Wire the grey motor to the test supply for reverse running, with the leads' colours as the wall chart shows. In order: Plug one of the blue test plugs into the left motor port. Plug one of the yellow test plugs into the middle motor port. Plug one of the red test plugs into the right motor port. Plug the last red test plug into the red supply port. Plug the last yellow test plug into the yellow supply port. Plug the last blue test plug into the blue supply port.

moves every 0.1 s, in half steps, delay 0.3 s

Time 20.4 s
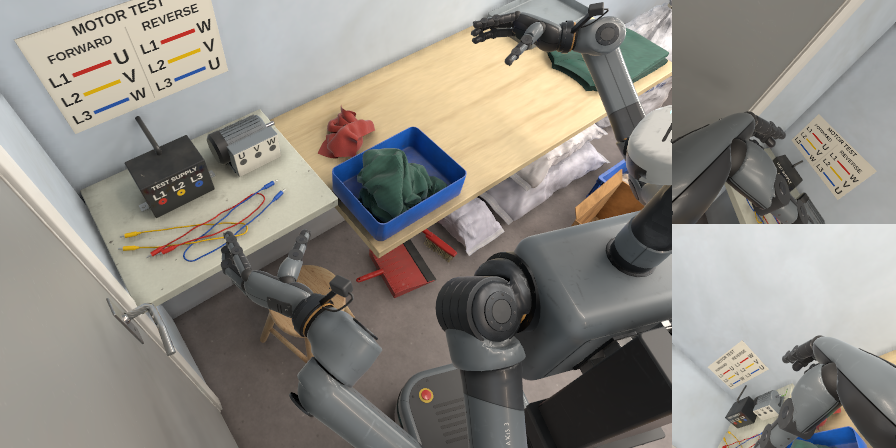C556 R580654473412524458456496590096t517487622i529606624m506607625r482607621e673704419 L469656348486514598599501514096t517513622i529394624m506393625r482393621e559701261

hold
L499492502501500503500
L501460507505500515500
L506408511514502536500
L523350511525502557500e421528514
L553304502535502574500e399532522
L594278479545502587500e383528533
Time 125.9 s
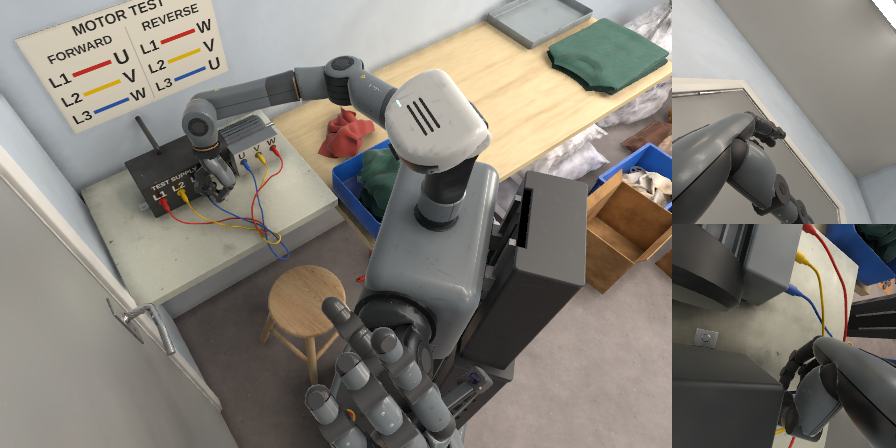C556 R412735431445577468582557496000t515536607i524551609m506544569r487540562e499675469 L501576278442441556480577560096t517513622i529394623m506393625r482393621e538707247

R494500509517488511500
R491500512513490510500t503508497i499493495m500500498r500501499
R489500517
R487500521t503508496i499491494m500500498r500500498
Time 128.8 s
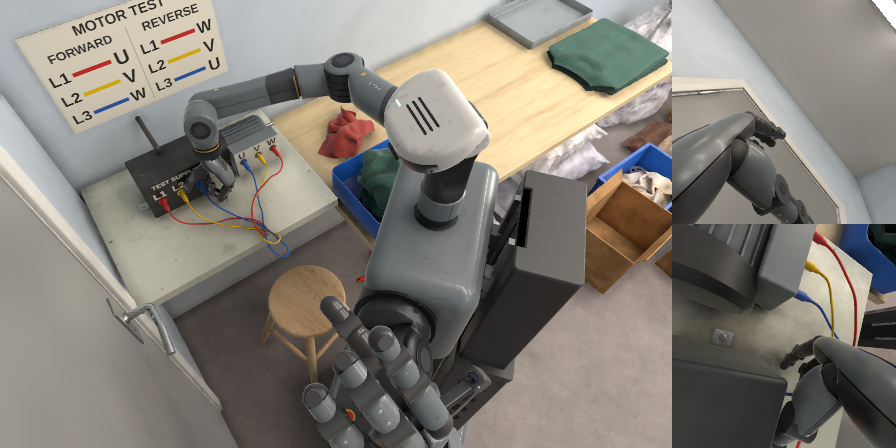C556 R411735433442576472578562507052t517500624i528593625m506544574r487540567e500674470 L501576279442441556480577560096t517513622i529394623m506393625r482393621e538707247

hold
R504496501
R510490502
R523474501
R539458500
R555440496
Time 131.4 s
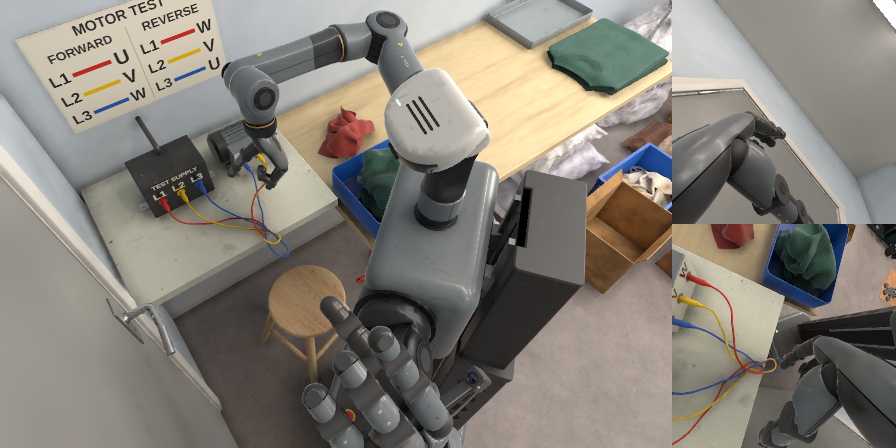C556 R450698414442576472578562506052t517500624i528593625m506544575r487540567e520655480 L501576279442441556480577560096t517513622i529394623m506393625r482393621e538707247

hold
hold
hold
hold
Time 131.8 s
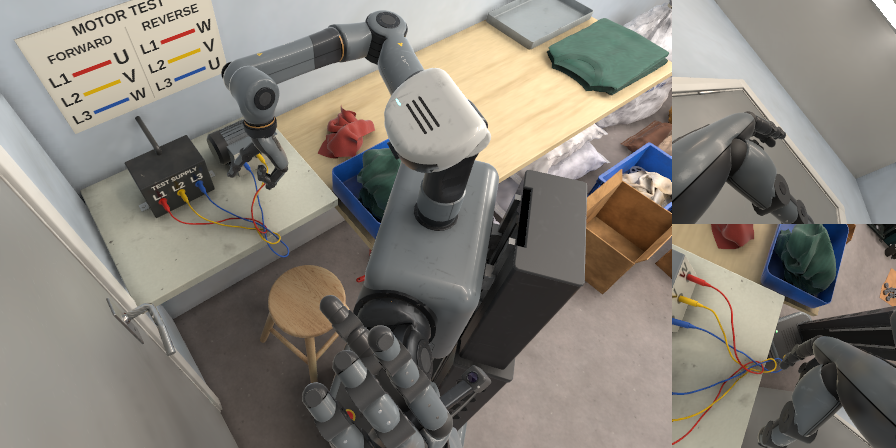C556 R450698414442576472578562506052t517500624i528593625m506544575r487540567e520655480 L501576279442441556480577560096t517513622i529394623m506393625r482393621e538707247

done
